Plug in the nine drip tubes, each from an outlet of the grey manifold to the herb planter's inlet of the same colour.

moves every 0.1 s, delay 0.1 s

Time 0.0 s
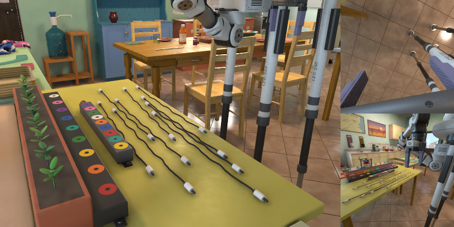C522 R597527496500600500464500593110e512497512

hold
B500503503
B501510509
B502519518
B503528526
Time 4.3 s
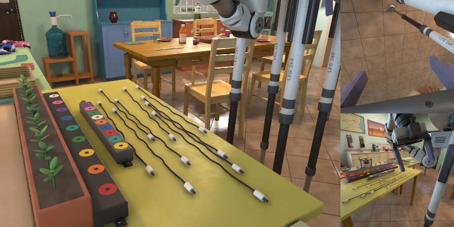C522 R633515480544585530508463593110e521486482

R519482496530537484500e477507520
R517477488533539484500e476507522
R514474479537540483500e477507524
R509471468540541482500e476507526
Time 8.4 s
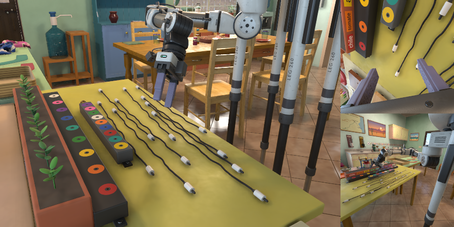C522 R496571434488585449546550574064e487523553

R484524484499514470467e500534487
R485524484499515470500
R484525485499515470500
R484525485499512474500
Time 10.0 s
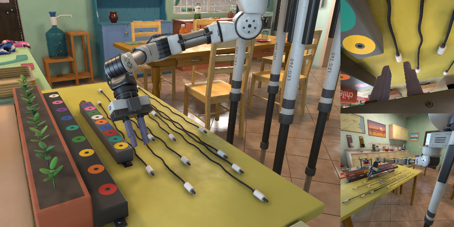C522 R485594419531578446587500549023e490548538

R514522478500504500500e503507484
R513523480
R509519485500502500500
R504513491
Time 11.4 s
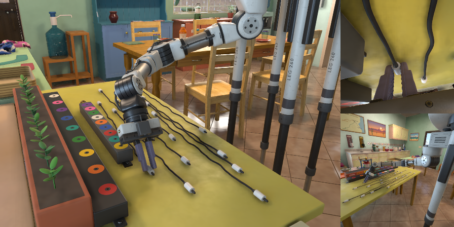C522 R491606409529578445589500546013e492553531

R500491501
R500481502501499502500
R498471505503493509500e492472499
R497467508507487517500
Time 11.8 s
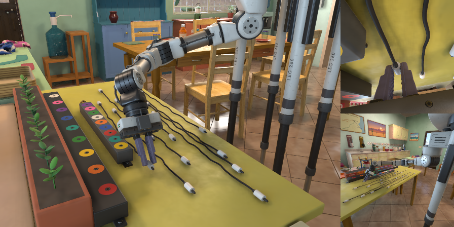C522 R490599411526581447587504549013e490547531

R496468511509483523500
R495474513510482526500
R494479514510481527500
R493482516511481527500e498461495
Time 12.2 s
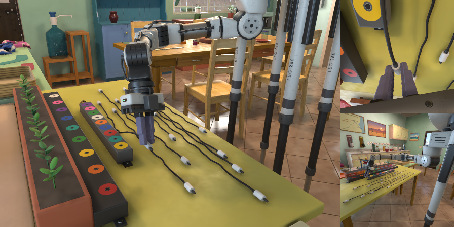C522 R488587416506593463566524571013e488530528

R491484518511481526500e500462497
R490487519511482526500e501465501
R489489520510482526500e502468502
R488491520510481526500e503469503
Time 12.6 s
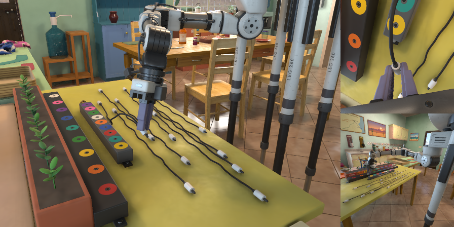C522 R484581424477594475532532589013e488515528

R487494521511481526500
R486496520511482526500
R485499519510482526500
R483501518510481526500e504481504
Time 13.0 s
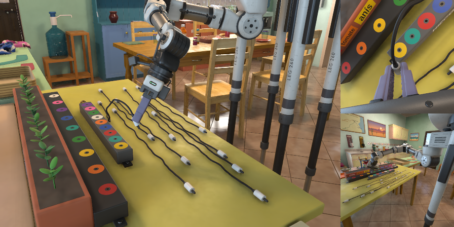C522 R478580432449583477495523597013e490505531

R480504516510482526500e503485503
R478507514509483525500e502491502
R476511509507488518500e500499502
R476513505504493511500e499504500
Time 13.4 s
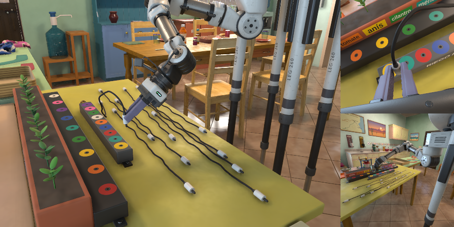C522 R469583438429565472466504594013e490501532

R480511501502497505500e498507500
R488507498
R494503498
hold
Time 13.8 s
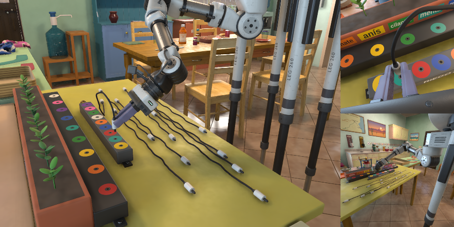C522 R463586438427562471464501593013e490503531

R500500500
hold
hold
hold
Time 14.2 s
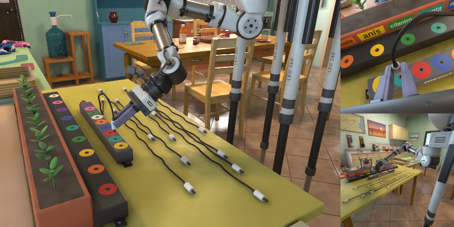C522 R463586438427562471464501593013e490503531

hold
hold
hold
hold
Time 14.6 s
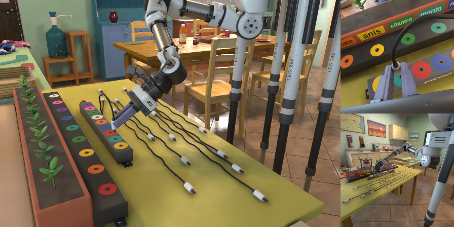C522 R463586438427562471464501593013e490503531

R500505500
R500509500
R500511500
R500510500
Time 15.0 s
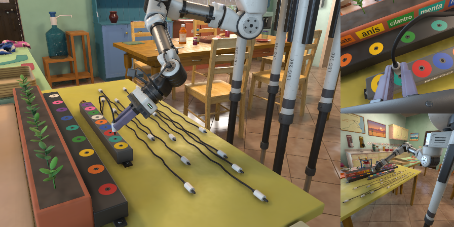C522 R463589438427562471464501593013e489505531

R501509500
R500508500e500503497
R500509500e500504496
R500511500e499506498
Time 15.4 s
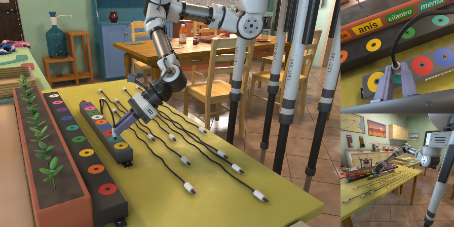C522 R463592438427562471464501593013e489507530

R500515500e499508497
R500519500
R500520500
R500523500
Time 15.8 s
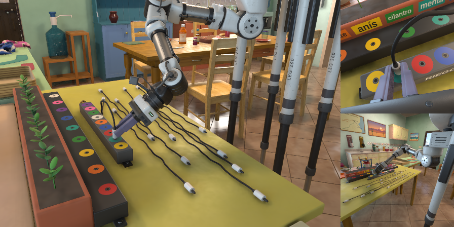C522 R463594438425559470464501593013e489510529

R499524500
R499521500
hold
R500518500
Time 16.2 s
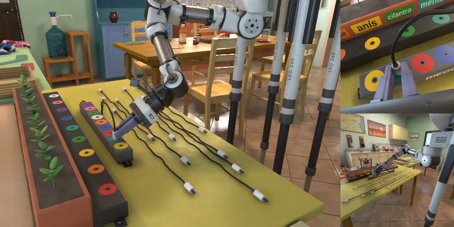C522 R463595438425559470464501593013e489511529

R500509500
R500499500
R500497500e501491502
hold
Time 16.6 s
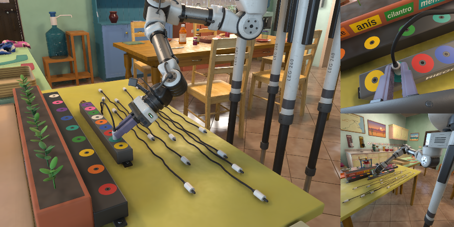C522 R463595438427562471464501593013e489509530

hold
hold
R500500500
hold
hold
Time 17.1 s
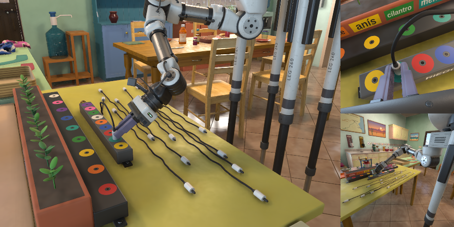C522 R463595438427562471464501593013e489509529

hold
R500500500500500500510
hold
hold
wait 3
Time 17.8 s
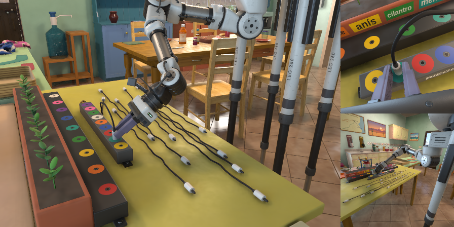C522 R463595438427562471464501593023e489509529

R501500501
R506497503
R512492506
R521484514501499500500e502484510
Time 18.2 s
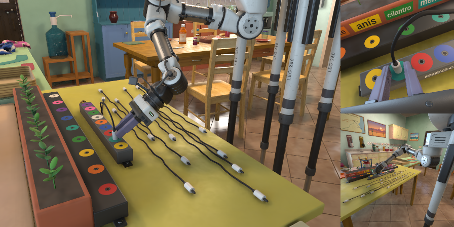C522 R465593439427562471464501593023e489508531

R528478523503498499500e504474516
R522479534509495495500e503478534
R509484543516491492500e502489552
R495490546521488490500e504491555
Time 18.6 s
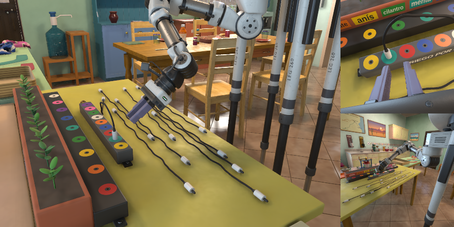C522 R473585452433570474457492590023e490500544

R488495545524486488500e506495548
R485498542525484487500e506500539
R483500540525484486500e506499528
R482502539526484487500e503502518
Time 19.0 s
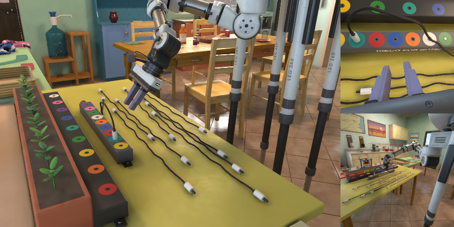C522 R467583470451587489435473571023e492498561

R481502539526484487500
R480503538526485487500
R479503539526485488500
R480503538525484488500
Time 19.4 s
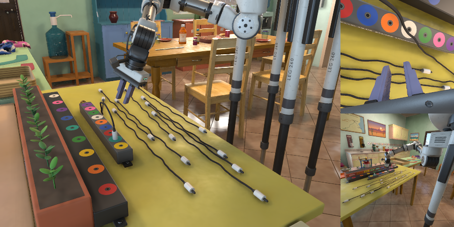C522 R458584487468594514416465542023e493497562

R479503537525484487500e498498486
R478504537526485487500e496501481
R478505537526485488500e495504480
R479506537525484488500e495506481
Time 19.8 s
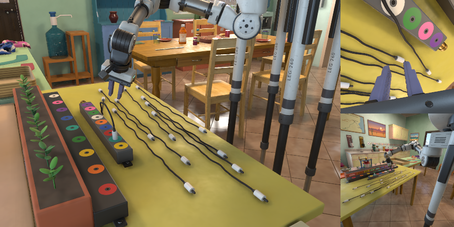C522 R449586503478588542404472509023e491498556

R478506537525484487500e495508480
R477506538525485488500e495510482
R475507540524485489500e495513486
R475509542519488491500e497511495
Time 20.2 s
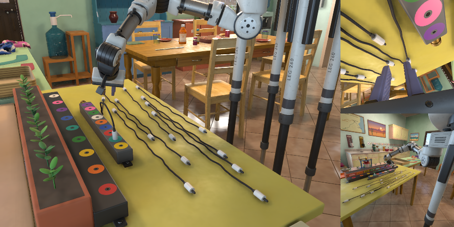C522 R439589519480572567402492480023e490502549

R476509540512492494500e498509503
R481507531506496497500e499510511
R488505521e499512514
R494503510e499510510
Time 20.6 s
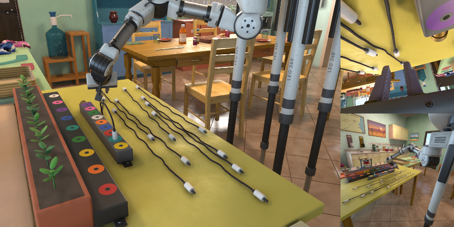C522 R431592532479565573404500472023e489507552

R498501504500500501500
hold
hold
R498505507500500500496
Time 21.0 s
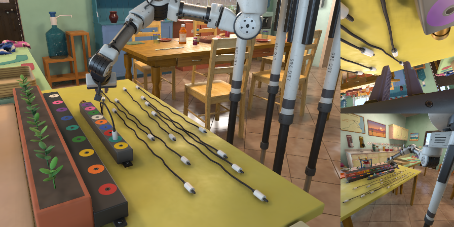C522 R430593533479565573404500472023e489508554

R497510515499501500500
R496517524498503499500
R495522528497503499500
R496523525498502499500
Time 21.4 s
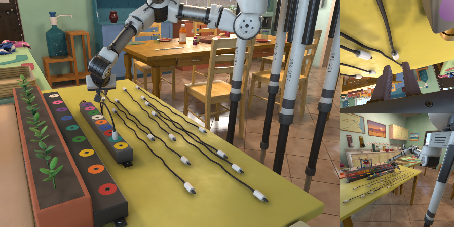C522 R429599542482567572403500475019e489512559

R496519519499501500500
R498514511e500515509
R499509506e501513509
R500505502
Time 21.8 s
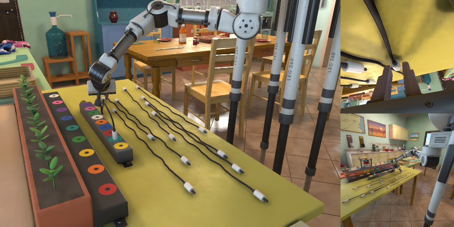C522 R428606548482568572403500476019e489517563

hold
hold
R500500500500500500481
hold
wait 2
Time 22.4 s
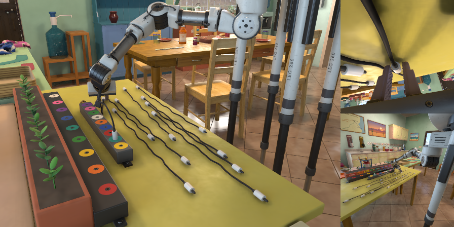C522 R427606548482567572403500476014e489518563

hold
hold
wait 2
R501492496
R503481490
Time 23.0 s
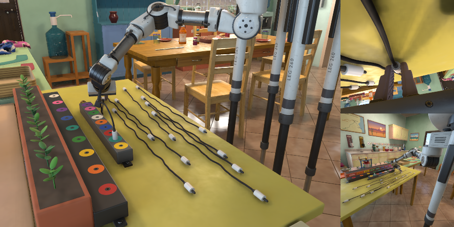C522 R428605547482567572403500476014e489517563

R508467479498501501500
R512457469496503502500
R516454461492506505500e503472495
R518457457488510508500e504473496
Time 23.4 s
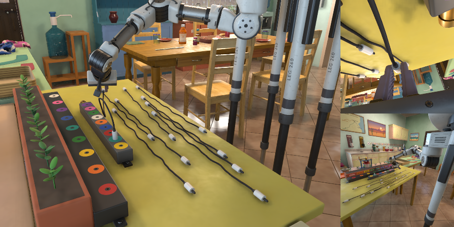C522 R432589535482571568402495480014e490507562

R519462456483514510500e505478501
R519467456480517512500e506484506
R518470456478518513500e506487508
R518472455478518513500e505488507
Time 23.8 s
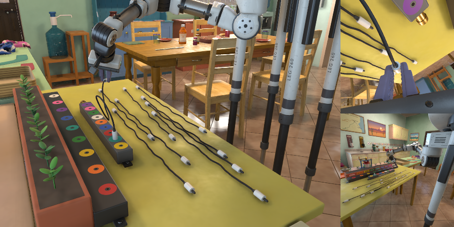C522 R441574517483585550403476507014e493499564

R518474455478518513500e504491506
R518476454478517513500e504491504
R517478453478517513500e503493502
R516478452479518513500e502494499
